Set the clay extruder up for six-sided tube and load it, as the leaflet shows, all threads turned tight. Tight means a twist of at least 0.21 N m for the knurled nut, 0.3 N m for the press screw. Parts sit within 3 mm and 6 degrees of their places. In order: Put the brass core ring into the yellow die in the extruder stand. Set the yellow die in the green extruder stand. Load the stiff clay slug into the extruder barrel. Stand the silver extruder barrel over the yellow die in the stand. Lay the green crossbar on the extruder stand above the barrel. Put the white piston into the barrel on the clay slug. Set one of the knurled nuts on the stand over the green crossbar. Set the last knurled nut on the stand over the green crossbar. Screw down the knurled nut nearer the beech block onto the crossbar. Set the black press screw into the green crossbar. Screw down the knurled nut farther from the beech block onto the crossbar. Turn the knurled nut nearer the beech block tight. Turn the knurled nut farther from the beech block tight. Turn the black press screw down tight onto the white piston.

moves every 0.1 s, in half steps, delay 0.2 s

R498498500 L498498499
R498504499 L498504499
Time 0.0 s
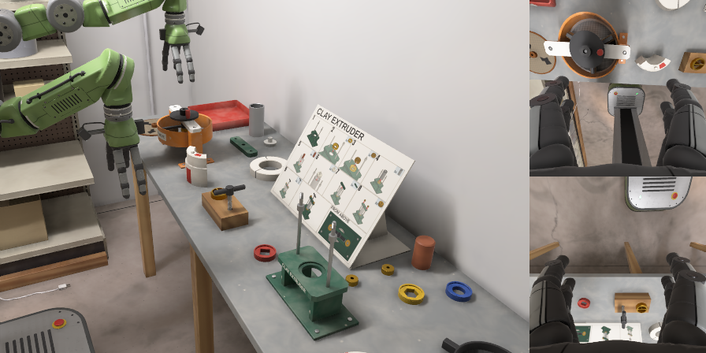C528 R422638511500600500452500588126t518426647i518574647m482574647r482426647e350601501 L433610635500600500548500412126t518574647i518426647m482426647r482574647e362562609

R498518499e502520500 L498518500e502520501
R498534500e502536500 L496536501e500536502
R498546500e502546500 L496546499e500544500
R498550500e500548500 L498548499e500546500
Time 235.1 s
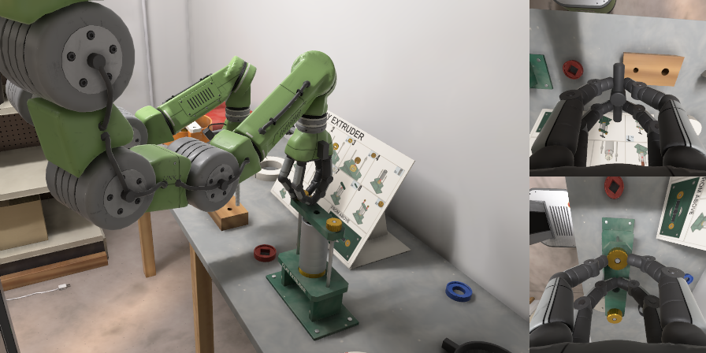C528 R525628478500600499586500550022t518481645i518519646m482504645r482495645e478588422 L486647537500600499451501587008t519512645i518489646m482489646r482512646e426602492

Ri498455471
Ri498455471
R497496497500502502500t501524489i499464481m500467476r500533478
Rt500508497i499486496m500487494r500512494
Rt500499500i500500501m500501500r500499500
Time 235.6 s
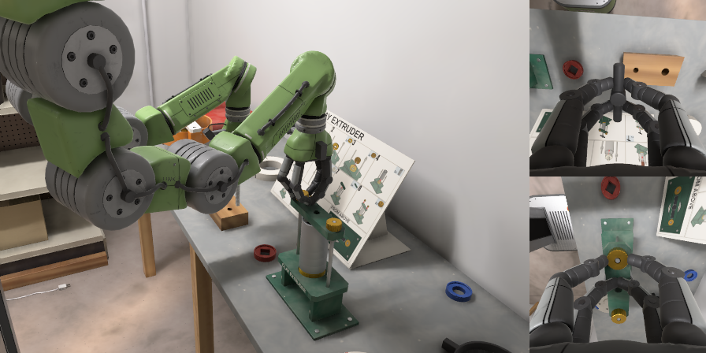C528 R525628478501600500589500546022t518481645i518519646m482504645r482495645e478589421 L486647537500600499451501587008t519512645i518489646m482489646r482512646e426602492

Rt500499500i500501500
Rt500499500i500501500m500501500r500499500 Lt500484493i500523489
R499498496500500500500t500498500i500501499m500501500r500499500
R501496498
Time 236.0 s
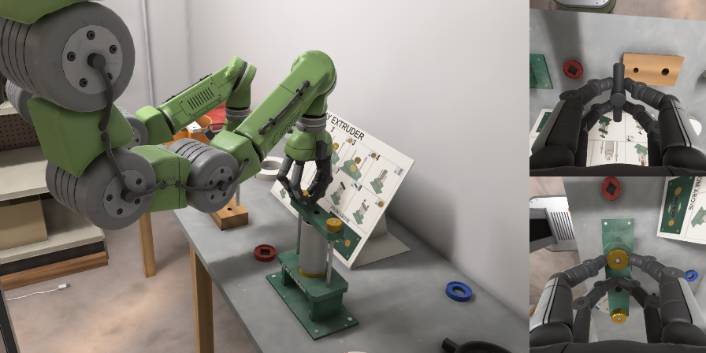C528 R525628478500600500589500546027t518479646i518522647m482506646r482492646e478589421 L486647537500600499451501587008t519512645i518489646m482489646r482512646e426602492

R501478496t501492500i500506499m500511500r500489500
R500460494500496500500t501494500i500507499m500517500r500484500
R508454482500486500500i500505500m500518500
R517458469500476500500t500501501i500501501r500490501
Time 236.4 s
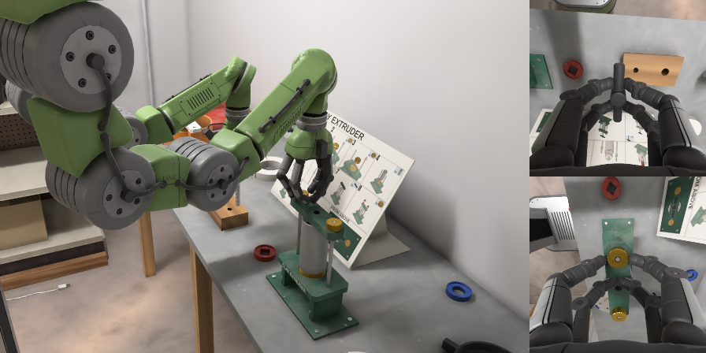C528 R525626478500600500589500546032t518476646i518524646m482508646r482490646e478587422 L486647537500600499451501587008t519513646i518489646m482489646r482512646e426602492

R521468462500468500500t500502501i500498501
R524480459500466500500i500497500
R525488461500466500500
R525494461500466500500
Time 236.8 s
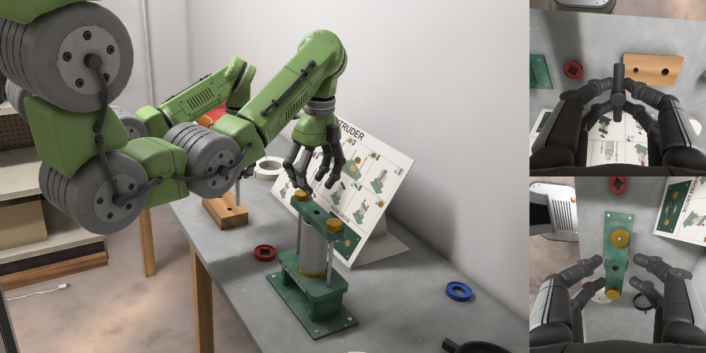C528 R528617473500600500580500560040t518473646i518528647m482525646r482475647e479581419 L486647537500600499451501587008t519513646i518489646m482489646r482512646e426602492

R522498459500466500500
R523502461500466500500
R523508461498466499500
R523512461500466498500
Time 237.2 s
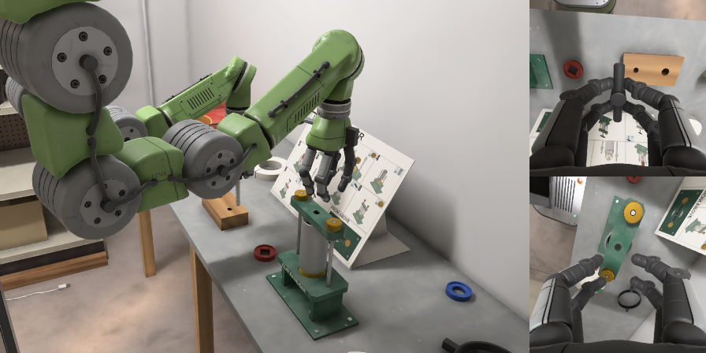C528 R534616464500600500561500579037t518474647i518526646m482526646r482474647e480578415 L486647537500600499451501587008t519513646i518489646m482489646r482512646e426602492

R523524461500468500500
R522536463500470500500
R512544476500480500500
R504540491
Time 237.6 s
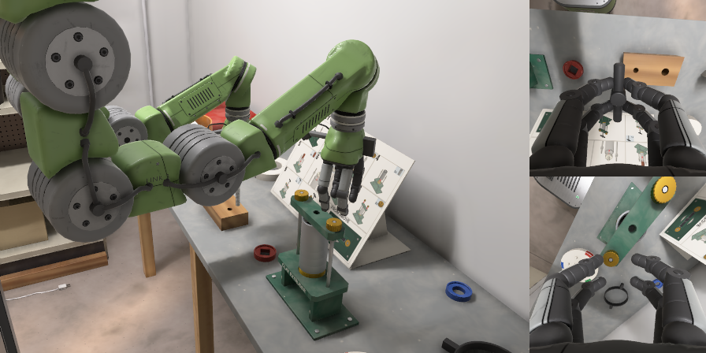C528 R540619456500600500539500592037t518474647i518526646m482526646r482474647e481579411 L486646537500600499451501587008t519513646i518489646m482489646r482512646e426602492

R499524496
hold
hold
hold
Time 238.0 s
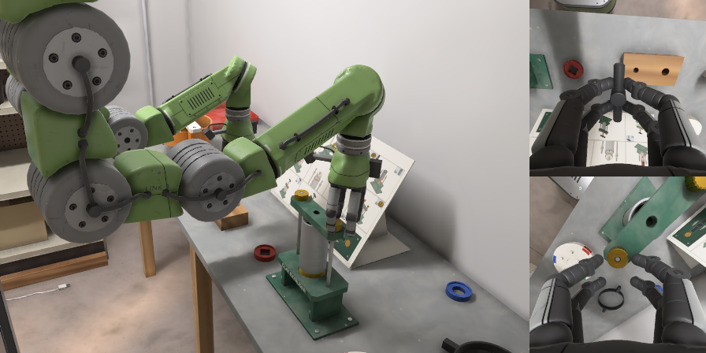C528 R542628453500600500531500595037t518474647i518526646m482526646r482474647e481584409 L486646537500600499451501587008t519513646i518489646m482489646r482512646e426602492

hold
R498500500500498500500
R498502500t500503500i500498500m500498500r500503500
Rt500505500i500496500m500496500r500505500
R498500499t500505500m500496500r500505500
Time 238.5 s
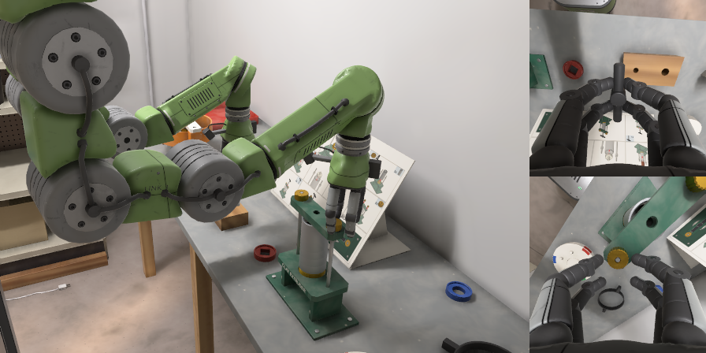C528 R542628453500600500530500595037t518474647i518526646m482526646r482474647e481584409 L486646537500600499451501587008t519513646i518489646m482489646r482512646e426602492

Rt500505500i500496500m500496500r500506500
Rt500503500i500496500m500496500r500506500
Rt500500499i500496501m500496501r500506500
Ri500501500m500496500r500506499
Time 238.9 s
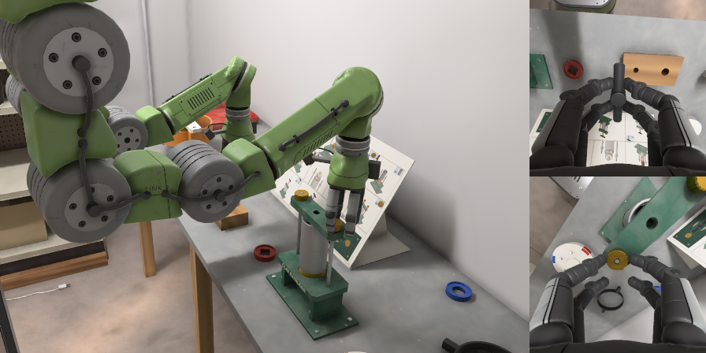C528 R541628453500600500530500595028t518478647i518522646m482522646r482479647e481584409 L486646537500600499451501587008t519513646i518489646m482489646r482512646e426602492

Rm500495500r500506500
Rm500494500r500505500
Rt500499500r500505500
Rm500495500r500505500
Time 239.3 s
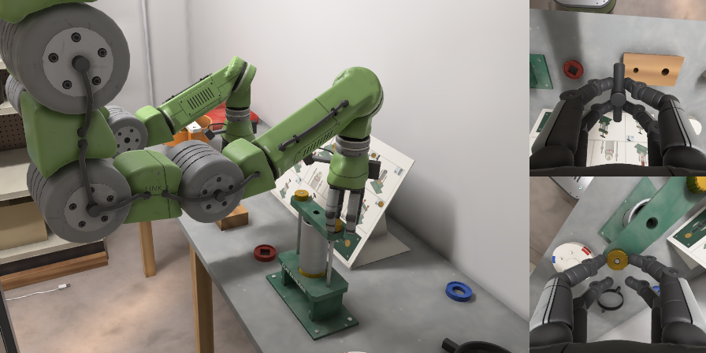C528 R541628453500600500530500595028t518478646i518522647m482518647r482486646e481584409 L486646537500600499451501587008t519513646i518489646m482489646r482512646e426602492

Rm500494500r500505500
Rr500505500
Rm500495500r500504500
Rm500494500
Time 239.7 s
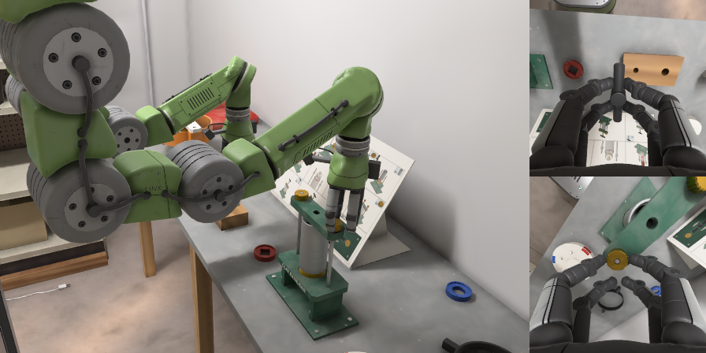C528 R541628453500600500530500595030t518477646i518523646m482512647r482492647e481584409 L486646537500600499451501587008t519513646i518489646m482489646r482512646e426602492

Rt500512496i500482494m500483491r500517491
Rt500501500i500498500m500497499r500502499
Rt500501500i500498500m500495498r500505498
Rt500513495i500480492m500477487r500523487
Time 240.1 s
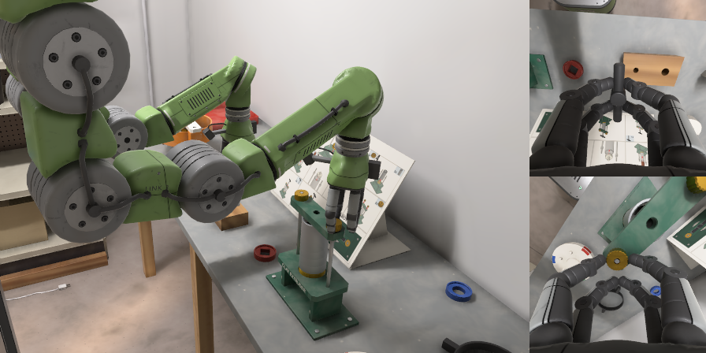C528 R541628453500600500530500595026t518479646i518521646m482507647r482495647e481584409 L486646537500600499451501587008t519513646i518489646m482489646r482512646e426602492

Rt500527488i500463480m500461473r500538473
Rt500532483i500456472m500455463r500544463 Li500523488
R500496498m500456464
R500494498500504500500t500531483m500456464
R497494497500514500500
R497494495500524500500
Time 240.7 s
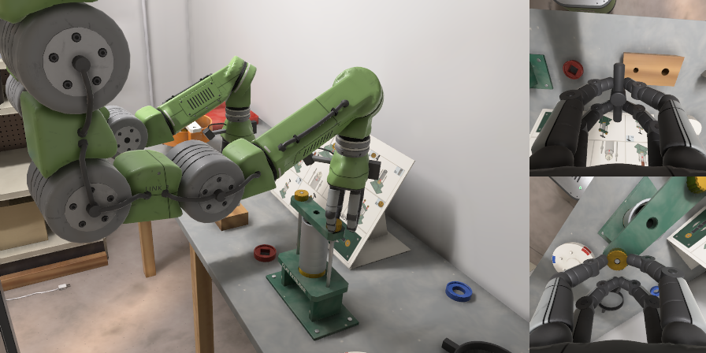C528 R541628453500600500530500595022t518481645i518519645m482505646r482496646e481584409 L486646537500600499451501587008t519513646i518489646m482489646r482512646e426602492

R497496495500530500500
R497496495500528500500
R497494495500518500500
hold
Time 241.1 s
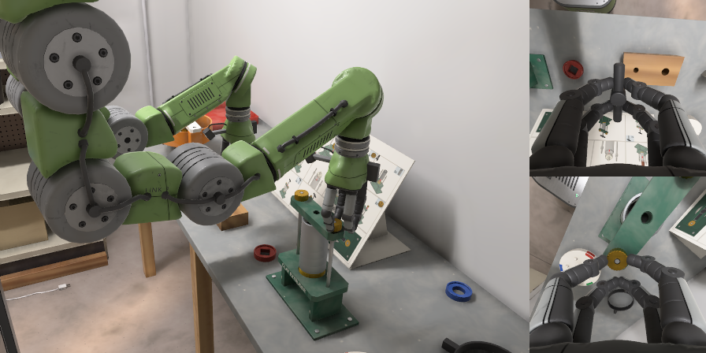C528 R541628453500600500547500588022t518481645i518519645m482505646r482496646e481585409 L486646537500600499451501587008t519513646i518489646m482489646r482512646e426602492

hold
R497494497502514500500
R497496495502528500500
R496496493500532500500
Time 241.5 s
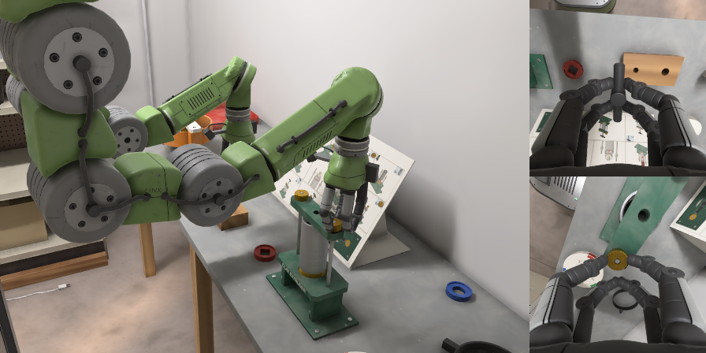C528 R541628452500600500552500585022t518481645i518519645m482505646r482496646e480586409 L486647537500600499451501587008t519513646i518489646m482489646r482512646e426602492

R496494493500530500500
R497496495500520500500
hold
hold
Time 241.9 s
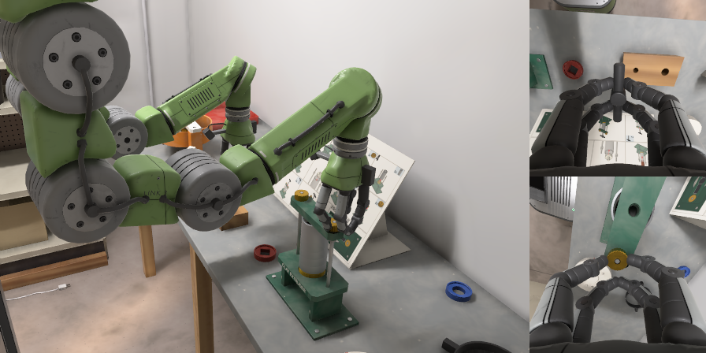C528 R540628452500600500569500572022t517481645i518519645m482505646r482496646e480587408 L486647537500600499451501587008t519513646i518489646m482489646r482512646e426602492

R497496497500510500500
R497496495500520500500
R497496495500524500500
R497496495502522501500
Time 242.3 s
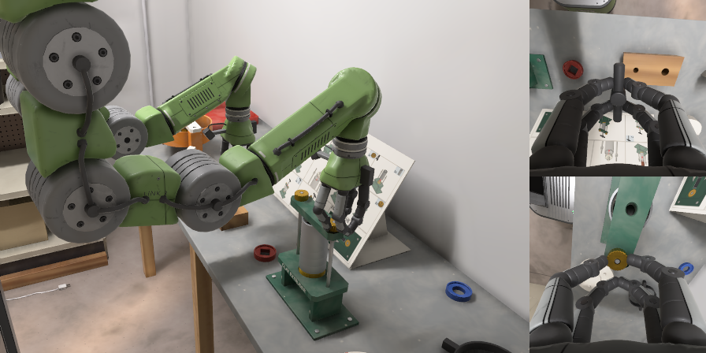C528 R540628451500600499573500568022t517481645i518519645m482505646r482496646e480588408 L486647537500600499451501587008t519513646i518489646m482489646r482512646e426602492

R497496497502514501500
R497496497500506500500
hold
hold
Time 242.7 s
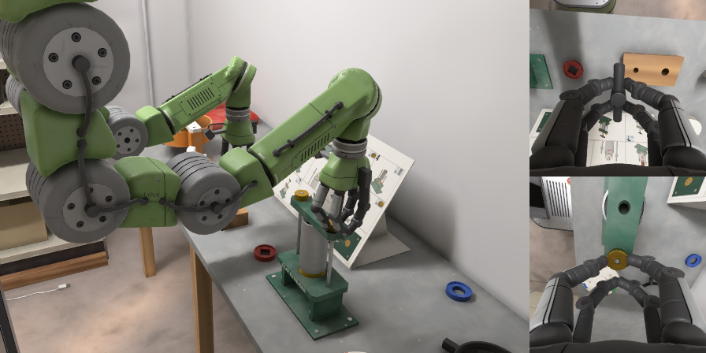C528 R540628451500600500581500559022t517481645i518519645m482505646r482496646e480589408 L486647537500600499451501587008t519513646i518489646m482489646r482512646e426602492

R497496497500514500500i499456473e500494502
R495496495500524500500i499456473
R497496495500518500500i499457473e500492498 Le502500501
R497496497i498456473
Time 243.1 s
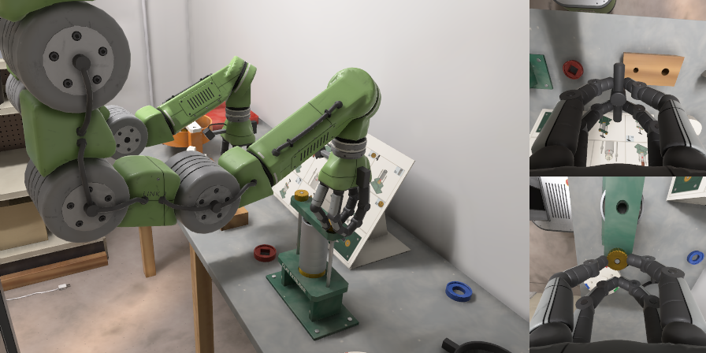C528 R540628451500600499584500554022t517481645i518519645m482505646r482496646e479588408 L486646537500600499451501587008t519513646i518489646m482489646r482512646e426602492

Ri498456472
Ri498456473
R497496497502504500500i498456473
R495496497502518500500i498456473
R495496495500530502500i498456473
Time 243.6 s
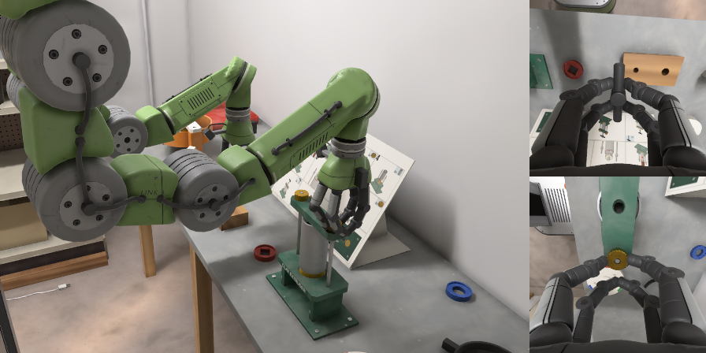C528 R539628451500600499586500550022t517481645i518519645m482505646r482496646e479587408 L486647537500600499451501587008t519513646i518489646m482489646r482512646e426602492

R495496495500522502500i498456473
R499496494500510500500t502530484i498456472
Ri498456472
Ri498456472
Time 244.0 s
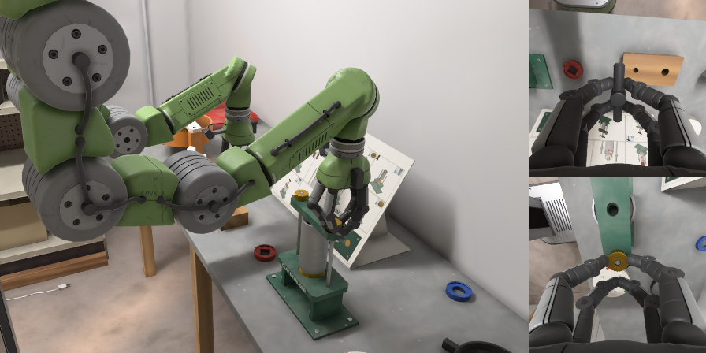C528 R539628451500600500592500539022t518482645i518519646m482505646r482496646e479588408 L486647537500600499451501587008t519513646i518489646m482489646r482512646e426602492

Rt500523490i498465481m500465476r500535475 L500492494e505510505
Rt500508498i499487496m500486494r500514494 L503470489
Rt500499500i500500501m500501500r500499500 L510444481
Rt500499500i500501500 L524424465
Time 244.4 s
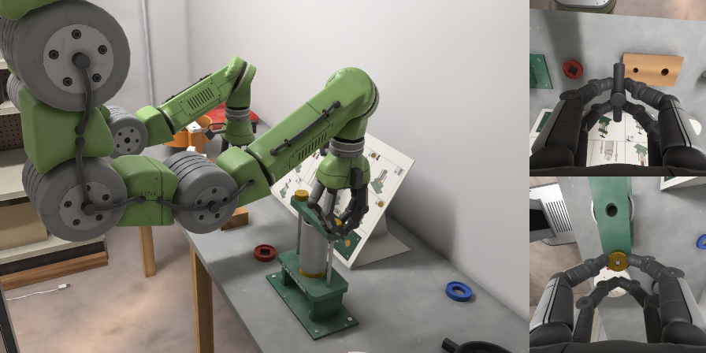C528 R539628451500600500593500537022t519482645i518519646m482505646r482496646e479589408 L486646537500600499451501587008t519513646i518489646m482489646r482512646e426603492

Rt500499499i500501499m500501499r500499499 L536418449
Rt500499499i500501499m500501499r500499499 L549418442
R499498496500498500500t499495500i500504500m500506500r500494500 L554426438
R498482499t499488501i500509500m500515500r500485500 L560432437
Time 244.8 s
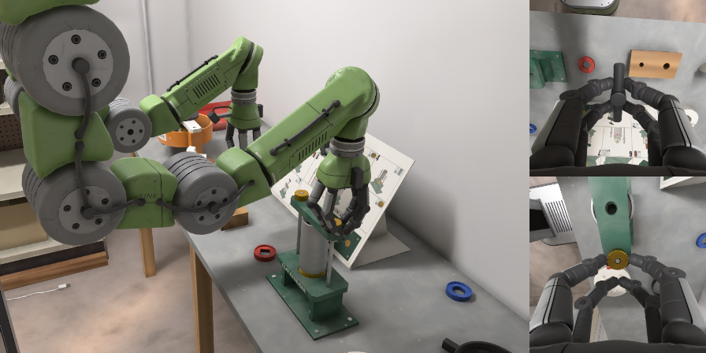C528 R539628451500600500593500537027t519479645i518522647m482508647r482494647e479588407 L491632530500600499451501587008t519513646i518489646m482489646r482512646e430595491

R497466497m500518500r500481500 L562436436
R494462477t500495501i500504500m500514500 L562438436
R488466454t500501501i500499500r500491500 L564442434
R484478430t500504500i500497500 L564446428
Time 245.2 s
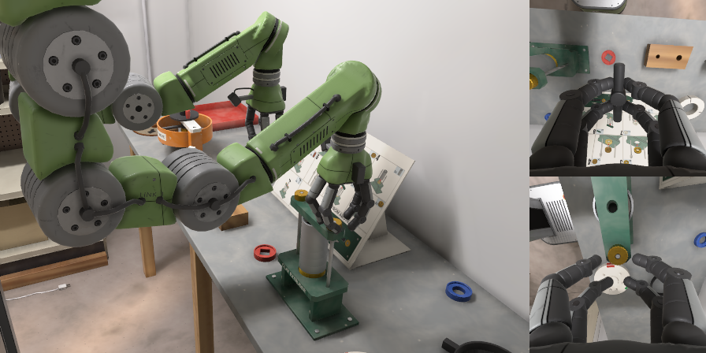C528 R539624450500600500593500538044t518469646i518529646m482519646r482482647e479586408 L504617517499600499451500587008t519513646i518489646m482489646r482512646e438582488

R484494413t500504500i500497500 L561448422
R482506407 L558452419
R483512409 L552458414
R484514413 L543466408
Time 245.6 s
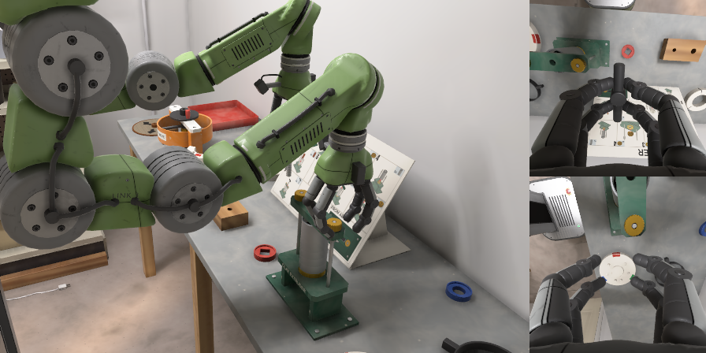C528 R536619436500600500593500538041t518471646i518528646m482527646r482474646e473584400 L519605501499600499451500587008t519513646i518489646m482489646r482512646e449570484

R483516420498502500500 L531478403i501524487
R485516436 L517498405
R488512454e480500487 L505516414
R492506477 L499532447
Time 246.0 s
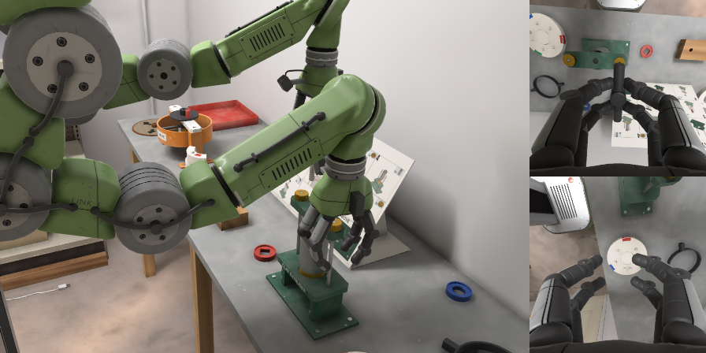C528 R533622417500600501593500537039t518473646i518527646m482527646r482473646e465586392 L529598481499600499451500587008t519513646i518489646m482489646r482512646e457563476

L496540478
L497528497
L496508501
hold
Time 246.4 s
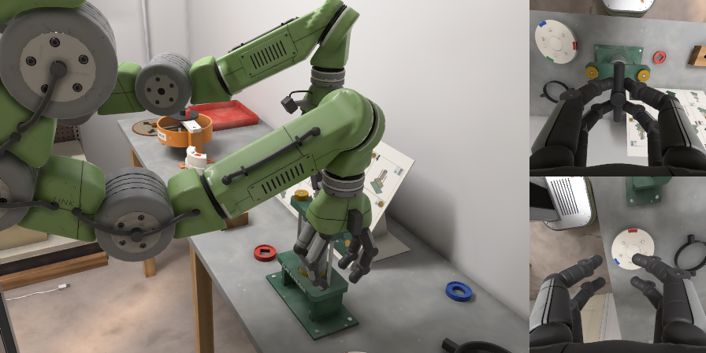C528 R532624411500600500593500537039t518473646i518527646m482527646r482473646e462586390 L530604468500600499451500587008t519513646i518489646m482489646r482512646e458569471

hold
hold
hold
R496498501
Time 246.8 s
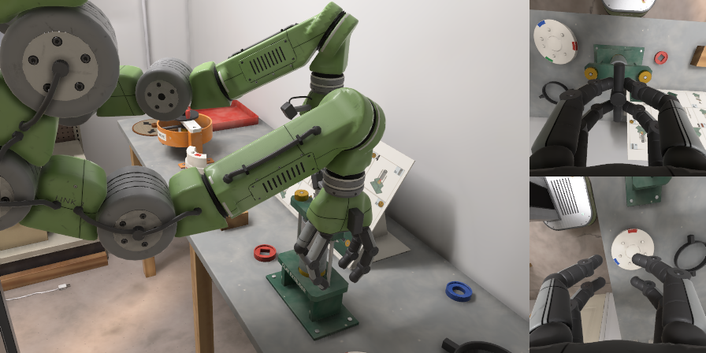C528 R532624411500600500593500537039t518473646i518527646m482527646r482473646e462586390 L530606468500600499451501587008t519513646i518489646m482489646r482512646e458571471

R497498503 L497498503
R497498503
hold
hold
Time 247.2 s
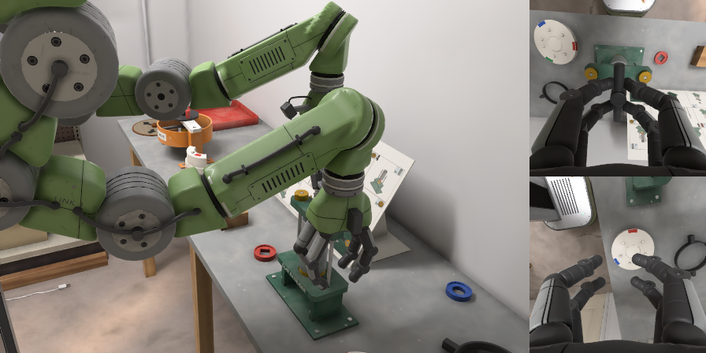C528 R532624411500600500593500537039t518473646i518527646m482527646r482473646e462586390 L530606468500600499451501587008t519513646i518489646m482489646r482512646e458570471

L496502499
L496506499
L496510501
L496512501e500504500
L496512501e500502500
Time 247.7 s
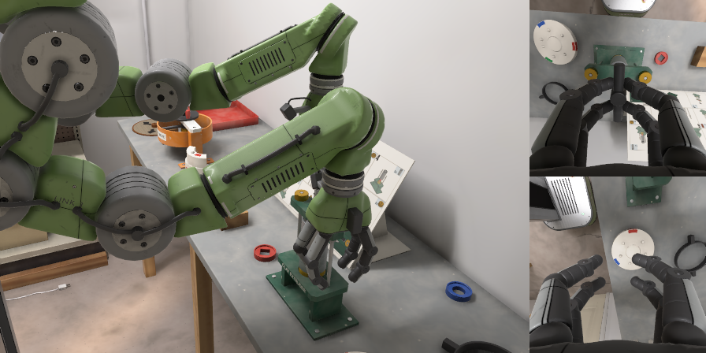C528 R532624411500600500593500537039t518473646i518527646m482527646r482473646e462586390 L530607468500600499451501587008t519513646i518489646m482489646r482512646e457571471

L498508500e500502500
L498504500
hold
Lt500485493m500524487
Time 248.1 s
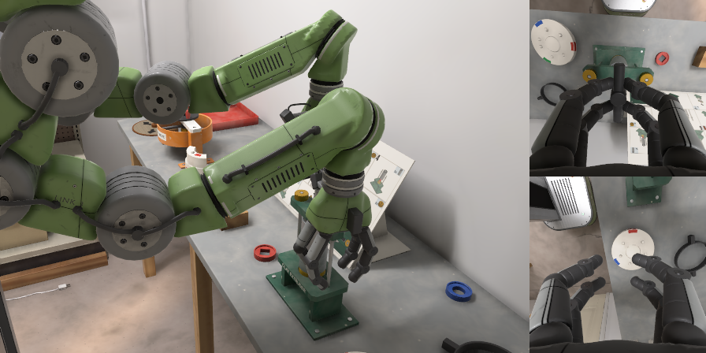C528 R532624411500600500593500537039t518473646i518527646m482527646r482473646e462586390 L530609468500600499451501587008t519513646i518489646m482489646r482512646e457572471

hold
L494498500500508500500t500482491i500527485m500527485r500473486
L494498500500546500500t500479489i500532481m500532481r500468482
L494498500500588500500t500478488i500533480m500533480r500467481
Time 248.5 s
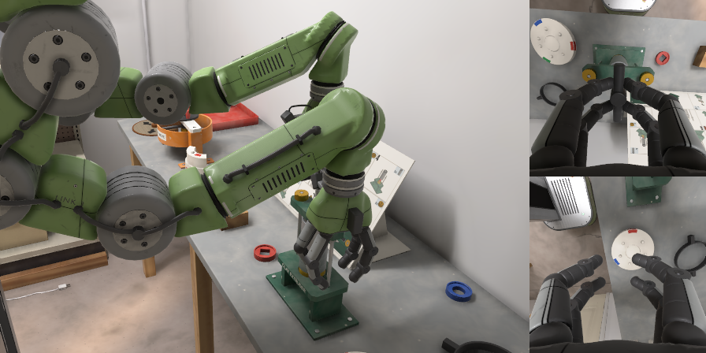C528 R532624411500600500593500537039t518473646i518527646m482527646r482473646e462586390 L530610468500600499451501587008t519512646i518489646m482489646r482512646e457572471

L494498500500606498500
L494496500500610498500m500532480
L494496500500610498500
L494498500500610498500i500533479m500533480r500466480
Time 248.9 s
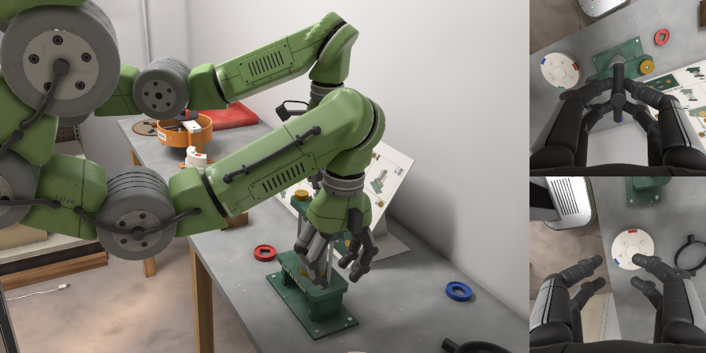C528 R532624411500600500593500537039t518473646i518527646m482527646r482473646e462586390 L530610468500600499503501600007t519512645i518489646m482490646r482512646e456570471

L494498500500612498500t500478488
L496496499500612498500r500466479
L496496499500610498500t500477488i500534479m500533479
L496496499500610498500
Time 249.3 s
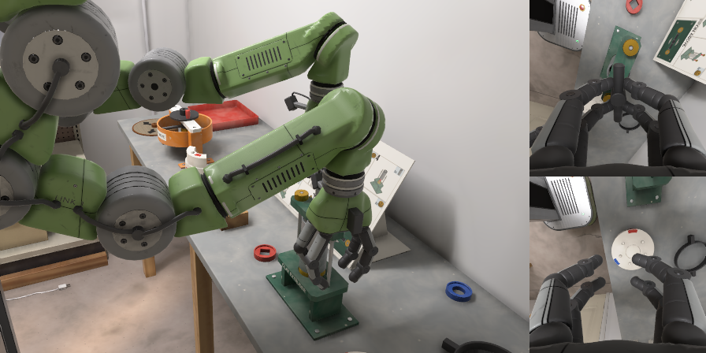C528 R532624411500600500593500537039t518473646i518527646m482527646r482473646e462586390 L530610468500600499576501565007t519512645i518489646m482490646r482512646e455566471

L496496499500612498500e500494500
L496496499500610498500e502502501
L496496499500610498500e502502501
L496498499500610498500t500483492i500526486m500526486r500473486e502500501
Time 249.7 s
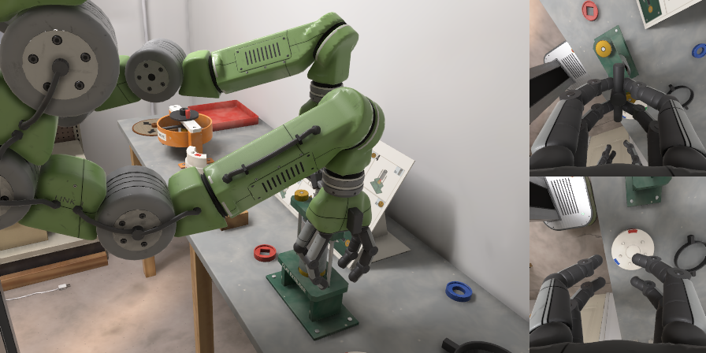C528 R532624411500600500593500537039t518473646i518527646m482527646r482473646e462586390 L530610468500600499599500488007t519512645i518489646m482490646r482512646e454562471

L496498499500612498500t500494497i500510496m500509496r500490496e504500501
L495498497498604500500t500501500i500500501m500499500r500501500e504500501
L495498497498564500500t500501500i500499500m500499500r500501500
Lt500502500i500499500m500499500r500501500
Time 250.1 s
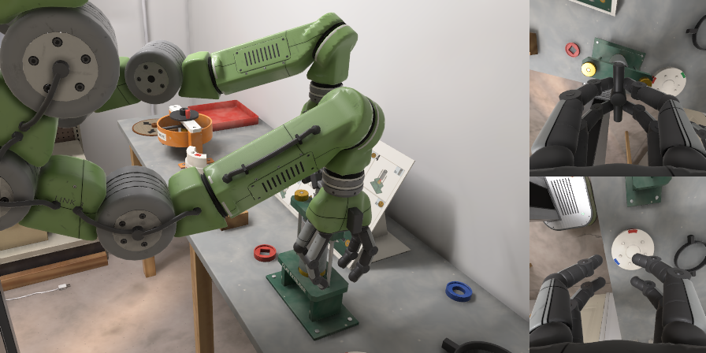C528 R532624411500600500593500537039t518473646i518527646m482527646r482473646e462586390 L530610469500600500558500419008t519512645i518489646m482489646r482513646e454563471

L496498499500504500500t500503500i500500499m500498500r500501500
Lt500506501i500495499m500493500r500505500
Lt500506501i500492499m500491500r500507500
Lt500505501i500492499
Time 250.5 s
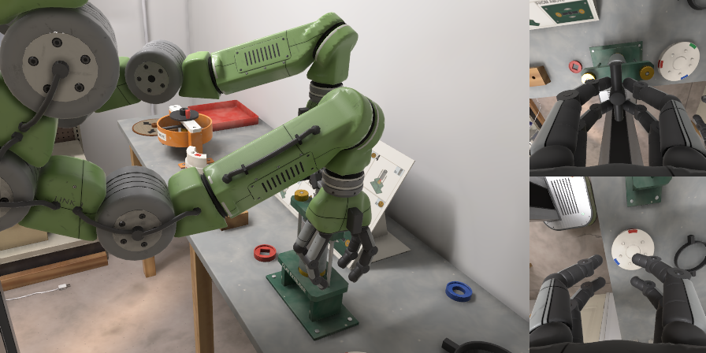C528 R532624411500600500593500537039t518473646i518527646m482527646r482473646e462586390 L530610468500600499533499406014t519515645i518485647m482487647r482515647e454563471

Li500496500
L497496503t499500500i500501500m500501500r500499500
L496476501m500501500
L500458498499494502500t500497500i500502500m500503500r500497500e515480500
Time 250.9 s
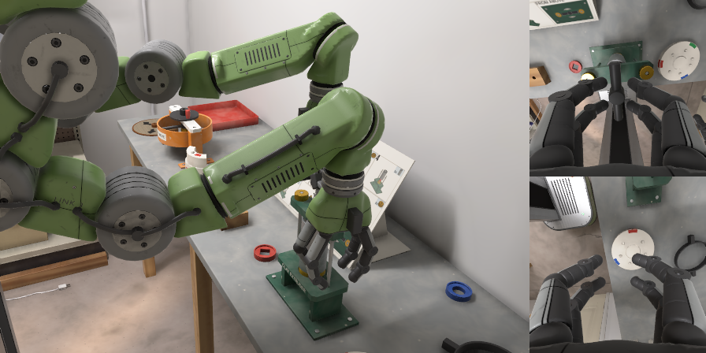C528 R532624411500600500593500537039t518473646i518527646m482527646r482473646e462586390 L530610468499600499533499406027t519521646i518477646m482479647r482522647e454563471

L512466489488460518500t500495500i500504500m500505500r500495500e553466507
L526482481478422535500i500504500r500495500e585458517
L531488476469404539500t500495500i500504500m500505500r500495500
L522492472463402534500t500495500i500504500m500505500r500495500
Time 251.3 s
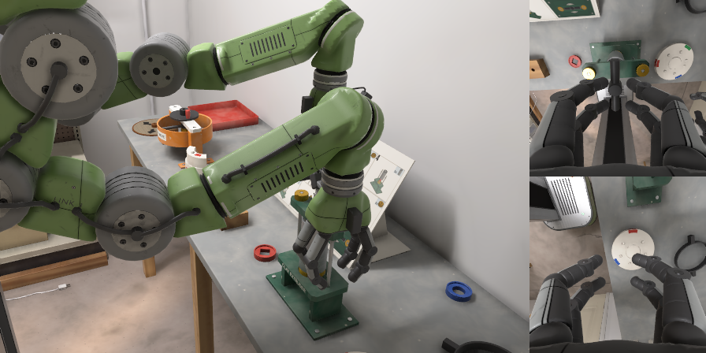C528 R532624411500600500593500537039t518473646i518527646m482527646r482473646e462586390 L531604467494600495545498411022t518518646i518480646m482481647r482519647e459558471

L507494471457404526500t500495500i500504500m500505500r500495500
L491496471455410516500t500495500i500504500m500505500r500495500e464582536
L465514476469442508500t500495500i500504500m500505500r500495500
L446530483t500495500i500504500m500505500r500495500
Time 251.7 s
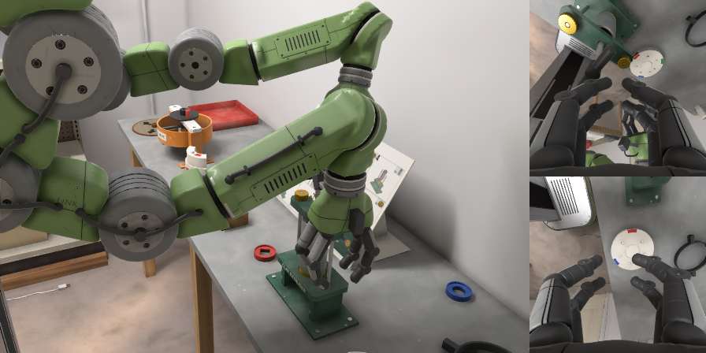C528 R533625411500600500593500537039t518473646i518527646m482527646r482473646e462586390 L537602460485590460593500464011t518512646i518485646m482487647r482513647e470561478

L436528500498496500500t500495500i500504500m500505500r500495500
L436512523i500504500m500505500r500495500
L448504548i500504500
L468502570i500505500
